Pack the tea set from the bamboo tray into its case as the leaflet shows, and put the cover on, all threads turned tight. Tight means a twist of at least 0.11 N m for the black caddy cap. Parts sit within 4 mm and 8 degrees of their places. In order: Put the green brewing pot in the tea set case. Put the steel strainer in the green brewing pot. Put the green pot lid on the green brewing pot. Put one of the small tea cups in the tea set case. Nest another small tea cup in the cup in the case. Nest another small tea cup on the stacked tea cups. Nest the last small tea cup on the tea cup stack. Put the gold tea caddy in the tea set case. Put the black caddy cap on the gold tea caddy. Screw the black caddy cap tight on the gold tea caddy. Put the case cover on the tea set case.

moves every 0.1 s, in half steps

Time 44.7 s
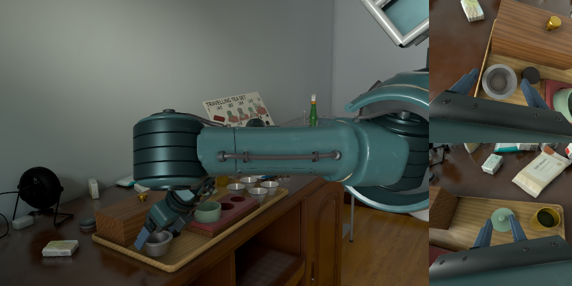C513 R495597538433572519528500596036e604578531 L464604448449578536559501581092e489531359

hold
hold
hold
hold
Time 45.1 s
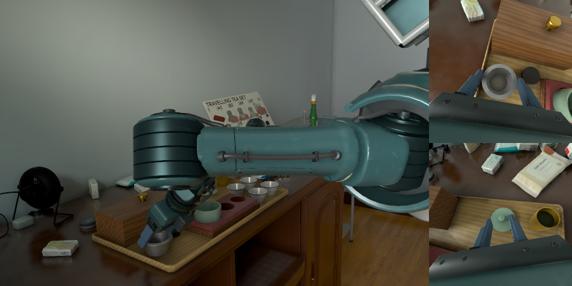C513 R495597538433572520528500596036e604578531 L464604448449578536559501581073e489531359

hold
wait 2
L500484500e502486499
L501468502
L511452509500504500500
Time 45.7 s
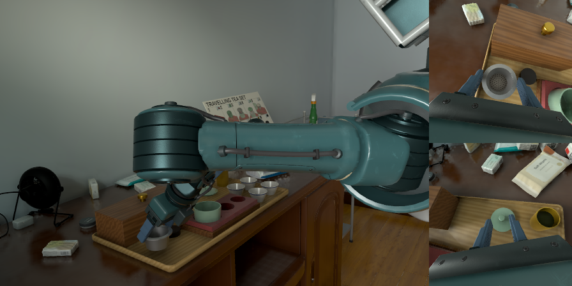C513 R495597538433572520528500596036e604578531 L464600448449578537560501580073e489529359

L525448519500510500500
L550452534500516500500
L567460547500522500500e499472528
L578464554498528501500e498470537
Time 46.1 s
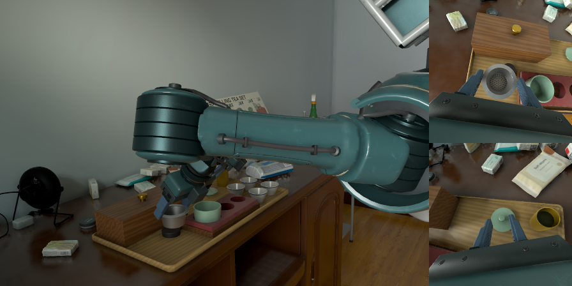C513 R495598538433572520528500596036e604578531 L475590456455578543570501572073e490524361

L578468554497528499500e498472537
L569476546499524498500e497484535
Re498506494 L555484538502522499500e500488530
L539494527502514499500
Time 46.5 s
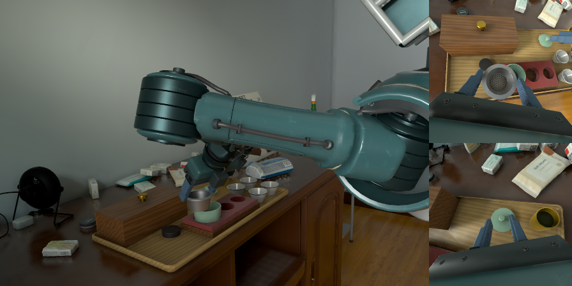C513 R495597538433572520528500596036e603578531 L489585466463578550581501558073e489519369

L525502517500508500500
L511504509
hold
hold
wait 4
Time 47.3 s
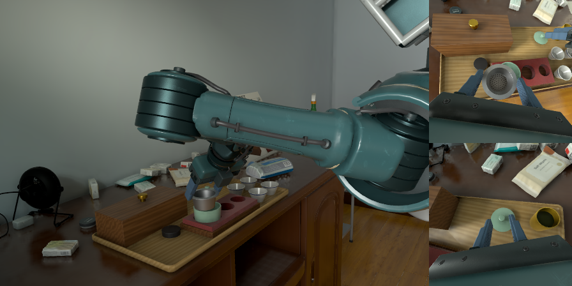C513 R495597538433572520528500596036e603579531 L491586467464578551583501556073e489519371

L502502518
L504504537
L505508547
L505510547
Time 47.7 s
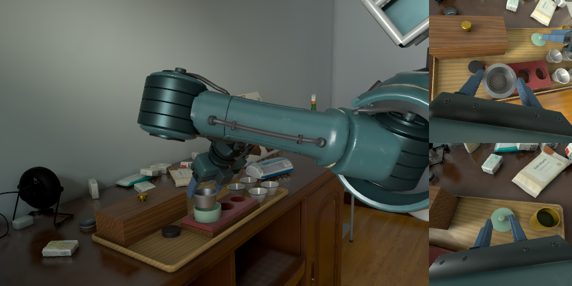C513 R495597538433572520528500596036e603579531 L492587474464579550582501557072e489520378

L504518530
L502526512
L499536503e497516510
L500542500e497518510
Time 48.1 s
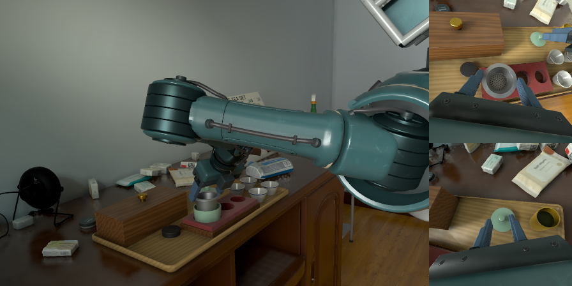C513 R495597538433572520528500596036e603579531 L492592478464578551582501557072e488523384

L500536500e498516507
L500526500
L500512500
hold
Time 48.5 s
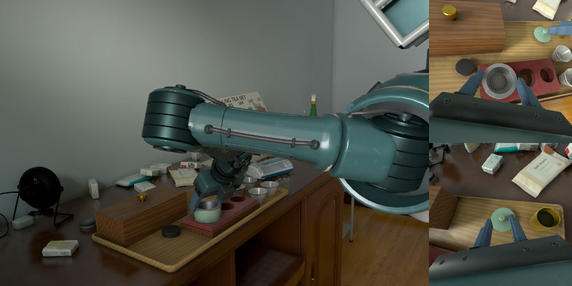C513 R495597538433572520528500596036e603579531 L492598478464578551583501556072e488526385

hold
L500502500500500500512
hold
hold
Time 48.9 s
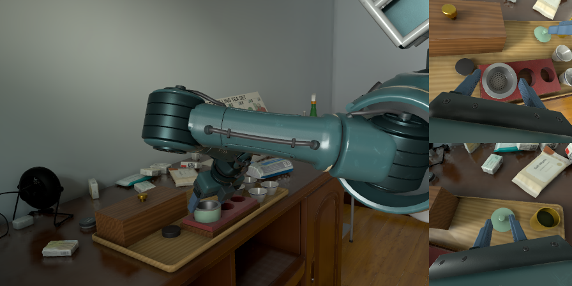C513 R495597538433572520528500596036e603579531 L492598478464578551583501556084e488526385

L500500500
hold
hold
R491508503 L499484496
R481518506 L495470487500498500500
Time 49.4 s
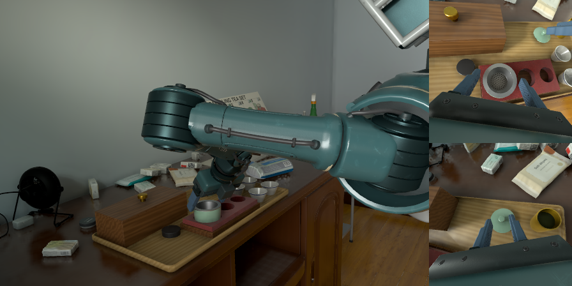C513 R493599539433572520528500596036e603579530 L492596477464578551582501557084e488525384

R479524507 L484464461500490500500
R483526506 L473464433500482500500e503482440
R489524504500502500500 L465466417501478502500e505482422
R492520501 L463470411501476502478e509488416
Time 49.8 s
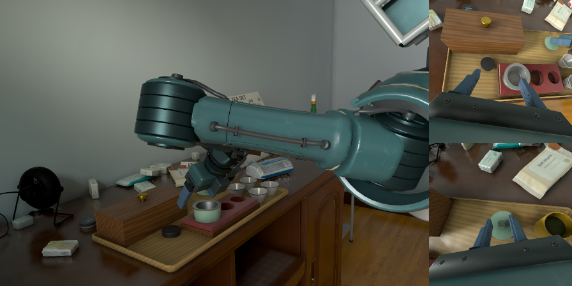C513 R490604540434572520529500596036e600579528 L486588463457578546574502567083e488521372

L463472409501476502500e514496413
R501504502 L465470410501476502500e519500413
L468474418500478500500e521502421
R500500500 L472478431500480500500e520504436
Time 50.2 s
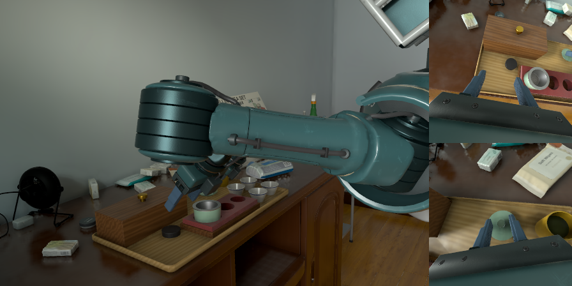C513 R490605540434572520529500596036e600580528 L480583446450577540563501577062e492521353

L479484450501486502500e517504456
L488490470501492502500
L495496487
hold
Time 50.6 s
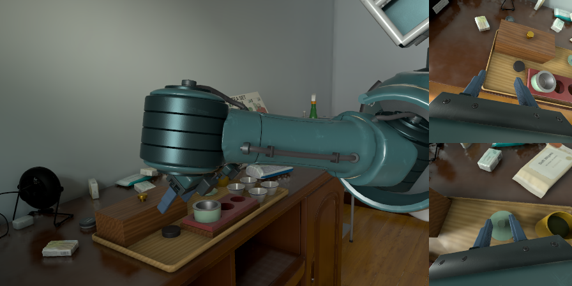C513 R490605540434572520529500596036e600580528 L477581439447576537558501582062e495522346

hold
R500500500500500500476
hold
hold
hold
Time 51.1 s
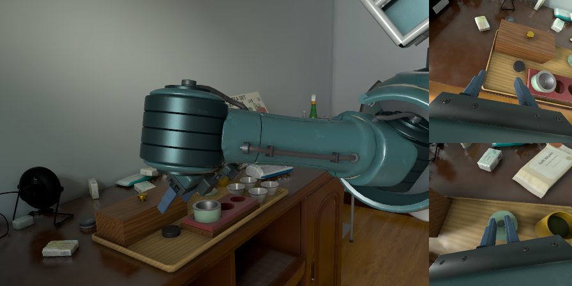C513 R490605540434572520529500596019e600580528 L477581439447576536558501582062e495522346

hold
hold
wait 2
R500480500
R501460496500498500500
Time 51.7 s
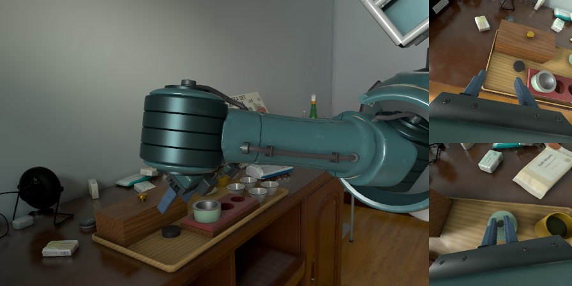C513 R490602540433572520529500596016e600580528 L477581439447576536558501582062e495522346

R505450473500496500500
R508450442500494500500
R511458416500490500500
R516468397500488500500
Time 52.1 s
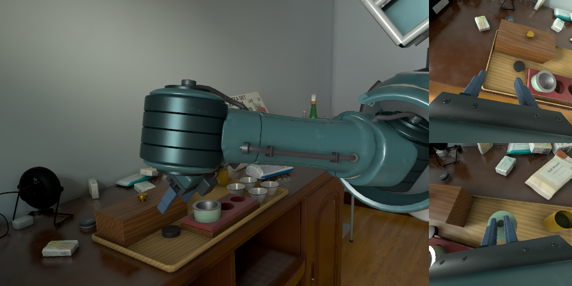C513 R491593529432572517524500597016e599578529 L477581439447576536558501582062e495522346

R517476390500488500500
R517476390498488501500
R517474389498486501500
R517474390500486500500
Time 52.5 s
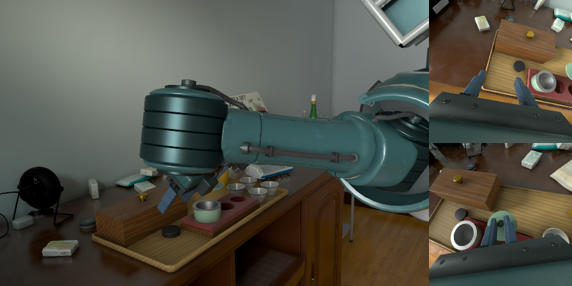C513 R495588505431572510515500599016e596580526 L477581439447576536558501582062e495522346

R516478397500486500500
R513484409500488500500
R511494433500492500500
R507502459
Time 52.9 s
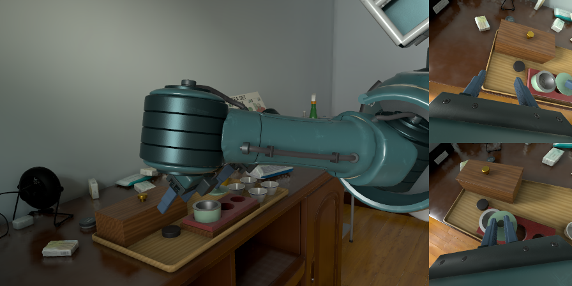C513 R498585485430572505507500600016e591581521 L477581439447576536558501582062e495522346

R502506482
R500502494500498500500
hold
hold
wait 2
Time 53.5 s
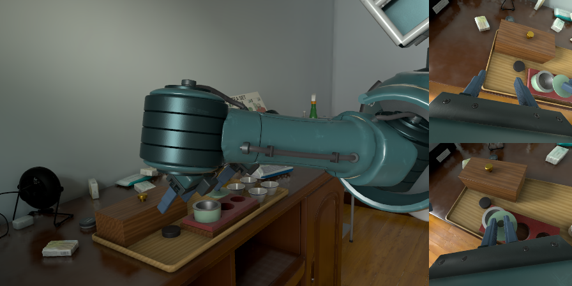C513 R499585483430572504506500600016e590581520 L477581439447576536558501582062e495522346

hold
R487502492
R475506483
R469510477
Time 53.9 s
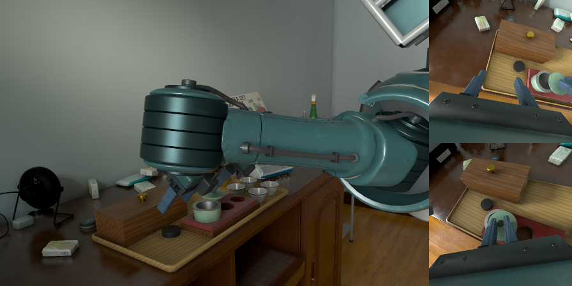C513 R496586482430572504506500600016e588581519 L477581439447576536558501582062e495522346

R471514478
R482520485
R494522494
R499522498
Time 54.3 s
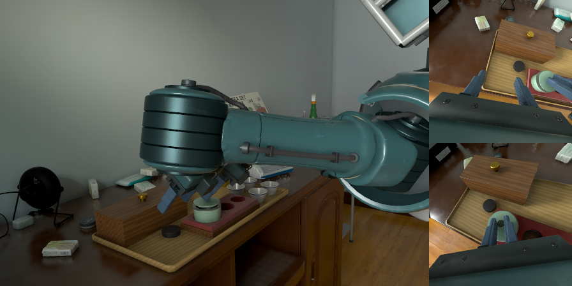C513 R492591478430572504506500600016e585582516 L477581439447576536558501582062e495522346

R500518500
R501510502
R501504502
hold
R500502500
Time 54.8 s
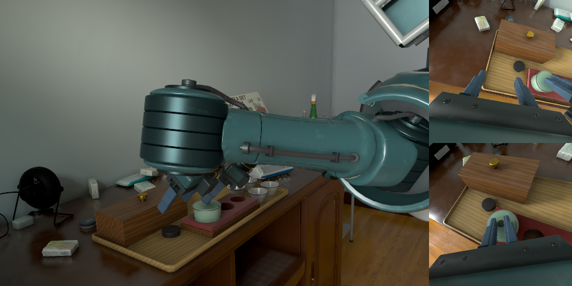C513 R492592479430571504506500600016e586583516 L477581439447576537558501582062e495522346

R500502500499500498513
hold
hold
hold
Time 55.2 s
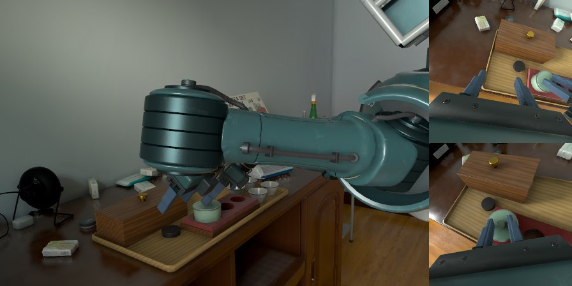C513 R492593479431572504506500600029e586583515 L477581439447576536558501582062e495522346

hold
hold
R501480502 L497506510497496492500
R505462509 L494516521494492487500
R517466538 L491526535491486480500
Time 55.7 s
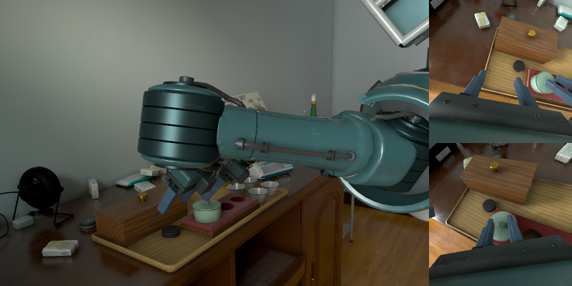C513 R492590479431572504506500600029e586581516 L476581440449579534556500583062e493521350

R534482573499500498500 L488534544488482472500
R543492595 L487536549487480468500
R547498600501500496540 L490536550487480468500
R550502601501500496540 L490534550487482468500
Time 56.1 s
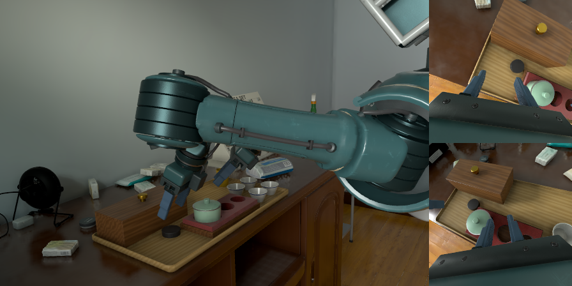C513 R501586497432573504506500600034e597579527 L474590451464592519542498591062e489520368

R548504602499500498540 L488534551488482470500
R548510602501500497500 L490534550488480470500
R546518598501500496500 L490534550488480470500
R543530589 L488532546488482472500
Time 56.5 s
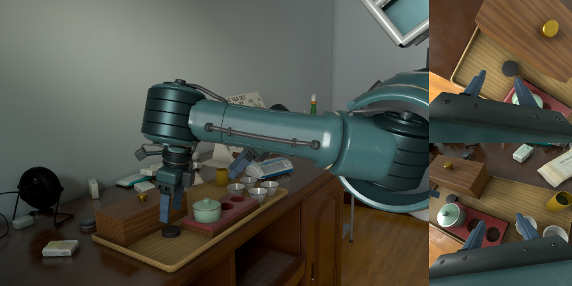C513 R511588519433575504506500600070e614577535 L471597462485599505528499596062e488525386

R536542574499500496500 L491528541490484476500
R524538551 L494520532494488481500
R514526529 L496512520496494489500
R506514513
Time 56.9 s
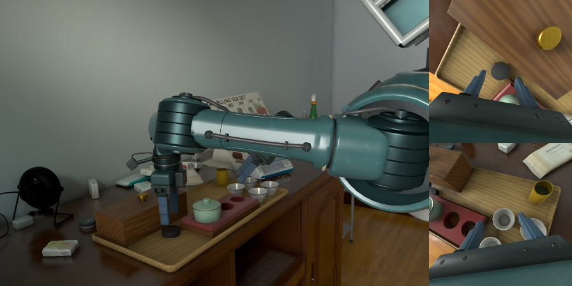C513 R517595531435576503505500600074e624577537 L470602469499600499519501598062e490530398

L498500501500498500500
hold
hold
hold
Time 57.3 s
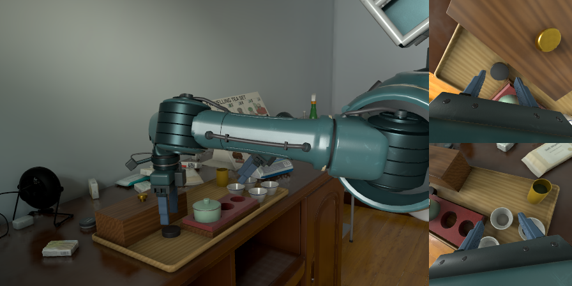C513 R517596532435576504506500600074e624577537 L470602469499600499519501598062e490530399

R492508501
R483518500
R481526500
R484528501
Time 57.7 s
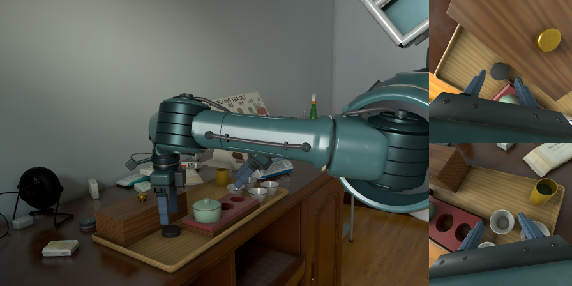C513 R514600532435576504506500600074e622578536 L470602469499600499519501598062e490530399

R487526500
R492520501
hold
hold
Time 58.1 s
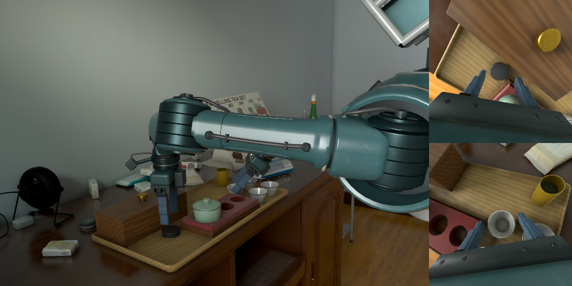C513 R513603532435576504506500600074e621580535 L470602469499600499519501598062e490530399

R499500498500500500477
hold
hold
hold
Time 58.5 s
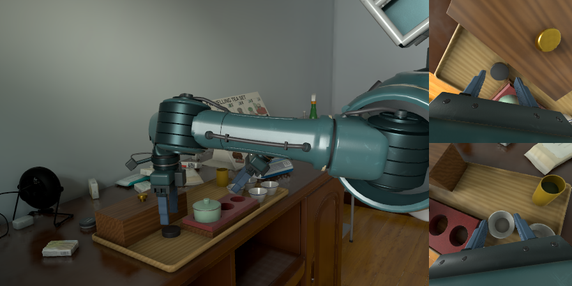C513 R512603532435576504506500600057e621580535 L470602469499600499519501598062e490530399

hold
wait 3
R500480500
R499460496
R499452473500496500500
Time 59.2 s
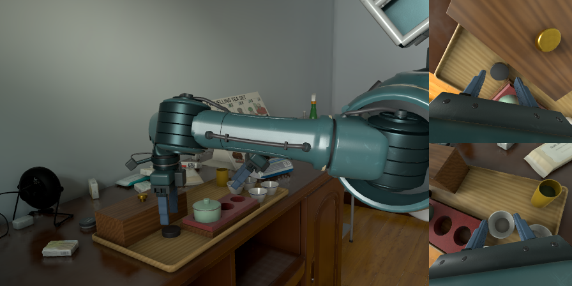C513 R512599531435576504506500600056e620579536 L470602469499600499519501598062e490530399

R497456442500492500500
R495466413500490500500
R493476399500490500500
R495486398500488500500
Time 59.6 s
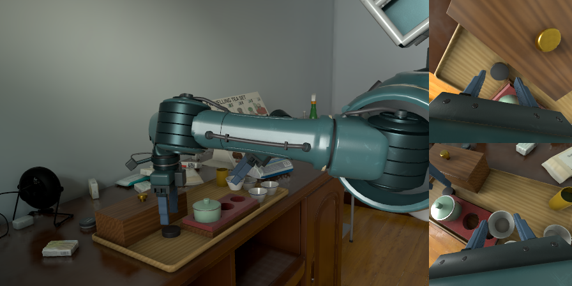C513 R512592517434576500500500600056e614578535 L470602469499600499519501598062e490530399

R496492408500488500500
R496500434500492500500
R497506461500496500500
R500506481
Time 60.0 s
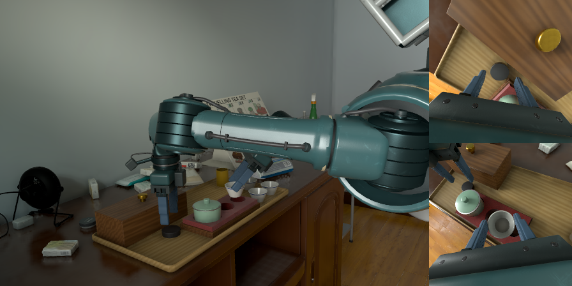C513 R511591500435576496493500600056e608581531 L470602469499600499519501598062e490530399

hold
hold
hold
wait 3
R487502492
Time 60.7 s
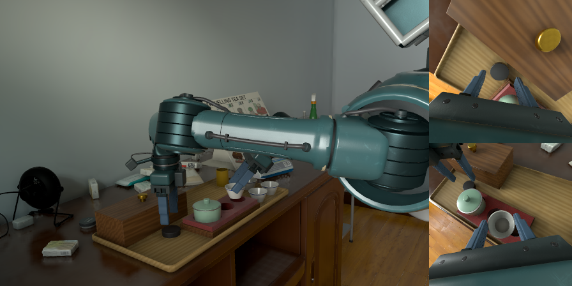C513 R511592499435576495493500600056e608581531 L470602469499600499519501598062e490530399

R473504484
R467506478
R467510478
R478516484
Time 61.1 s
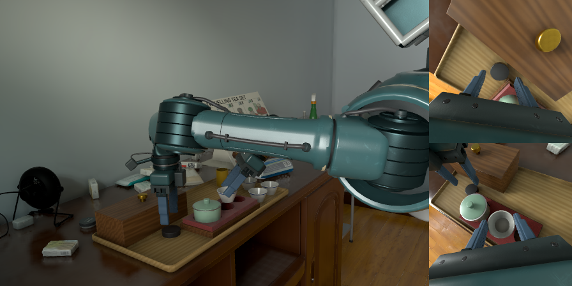C513 R504593495435576495493500600056e602581528 L470602469499600499519501598062e490530399

R491524492
R499532498
R500534500
R501526502
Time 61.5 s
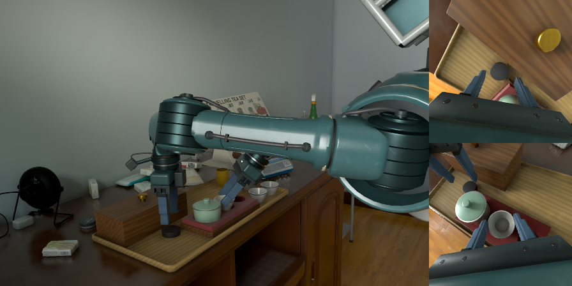C513 R503599494435576495493500600056e603584526 L470602469499600499519501598062e490530399

R501518502
R500510500
hold
hold
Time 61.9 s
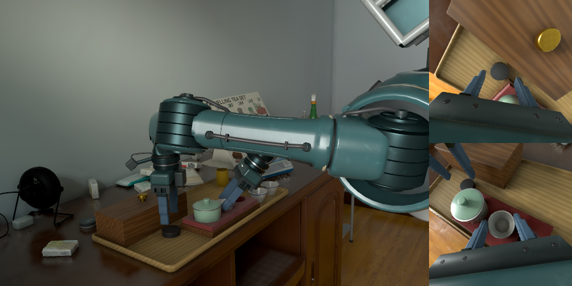C513 R503602494435575495493500600056e603585526 L470602469499600499519501598062e490530399

R500504500499500498510
R500504500499500498509
hold
hold
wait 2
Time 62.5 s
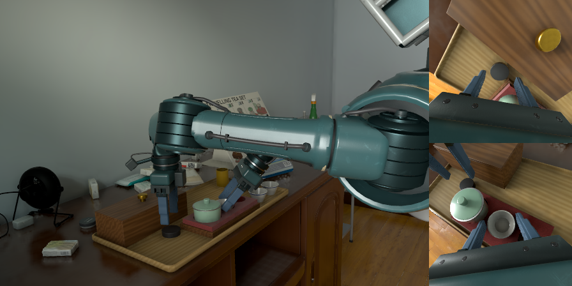C513 R503602494435576495493500600065e603585526 L470602469499600499519501598062e490530399

R506484504
R515468514
R542470536
R569484561499500498500
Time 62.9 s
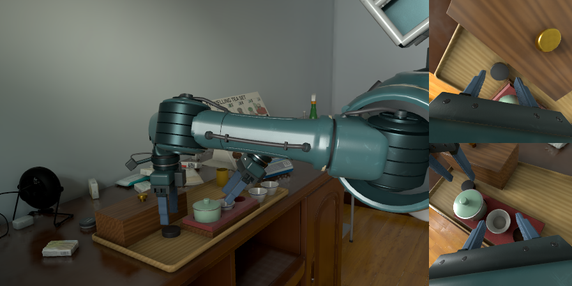C513 R505598496435576495493500600065e607583529 L470602469499600499519501598062e490530399

R582494573501502496500 L501500502
R584496573501502496509
R580498568501500496500
R572496562499500496500
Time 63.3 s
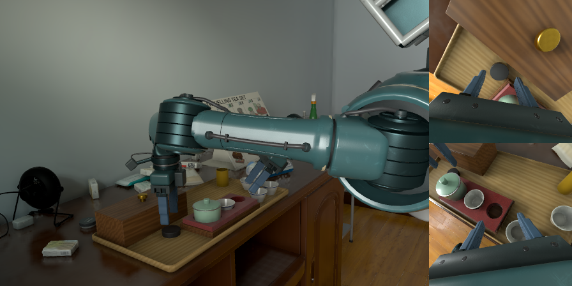C513 R523596511437577496494500600071e627578537 L470602469499600499519501598062e490530399

R552498546
R531500529501500497500
R513500513
R504500505
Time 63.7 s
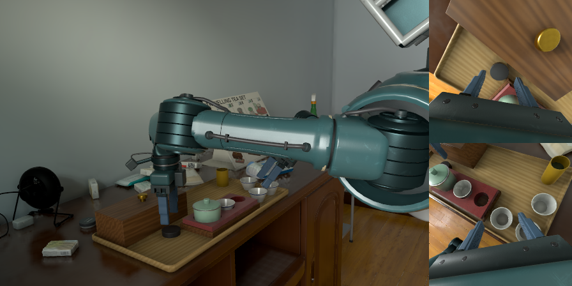C513 R533596520438579496494500600074e637574539 L470602469499600499519501598062e490530399

R500500500
hold
hold
R491510499
R485520499
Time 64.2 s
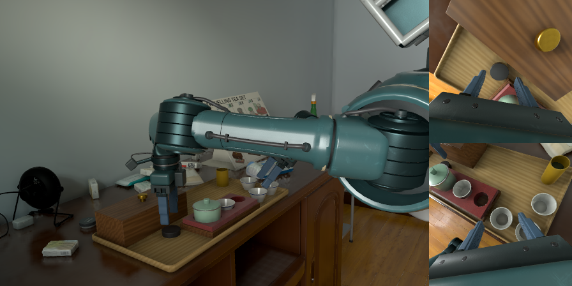C513 R533596520438579497494500600074e636574539 L470602469499600499519501598062e490530399

R482526498
R485528499
R487524498
R491520499
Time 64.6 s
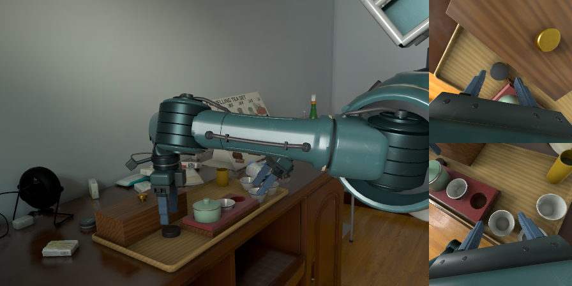C513 R529601520438579496494500600074e634577537 L470602469499600499519501598062e490530399

R496512499
hold
hold
R500500500500500500477
hold
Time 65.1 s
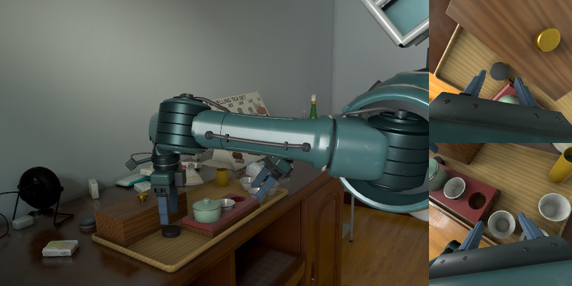C513 R528603520438579496494500600074e634578537 L470602469499600499519501598062e490530399

hold
hold
hold
hold
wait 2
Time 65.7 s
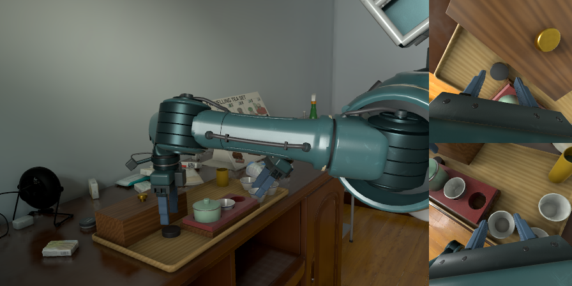C513 R528603520438579496494500600057e634578537 L470602469499600499519501598062e490530399

R500482500
R499464496
R486452484500496500500
R471450465500492500500
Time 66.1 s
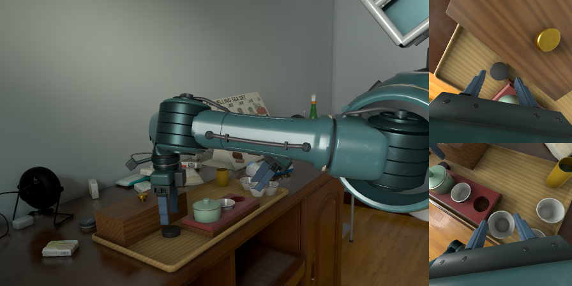C513 R527597518438579496493500600057e631576538 L470602469499600499519501598062e490530399

R455456443499486498500
R446466428500482500500
R443476427500482500500
R450486435500484500500
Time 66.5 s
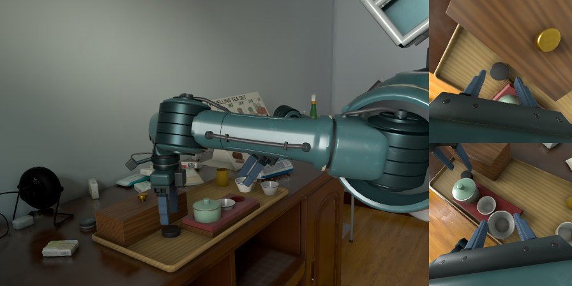C513 R517589504440579489481500598057e614576536 L470602469499600499519501598062e490530399

R465494453500488500500
R480502473
R492502488
R497500497
